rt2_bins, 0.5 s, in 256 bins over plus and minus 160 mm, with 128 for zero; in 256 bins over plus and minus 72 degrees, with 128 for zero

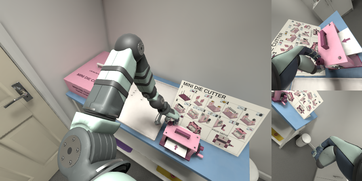R 392 -412 243, -1 0 -100, 94 35 -1, 0, tips 18 37 68, 15 38 104, 5 37 62, -9 34 56. L 469 245 121, 1 1 -100, -80 59 0, 23, tips 13 -21 105, 20 -57 105, 5 -56 105, -8 -34 56. Base. Head 54 46. Camera 100 65 754, 41 57 -72, 81 -58 0

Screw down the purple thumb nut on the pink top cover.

0 128 128 128 128 128 128 255 128 128 128 128 128 128 128 128 128 128 128 128 130 128 128 128 128 68 204 128 126 127 127 129 127 128 131 127 128 128 128 128 128 128 128 128
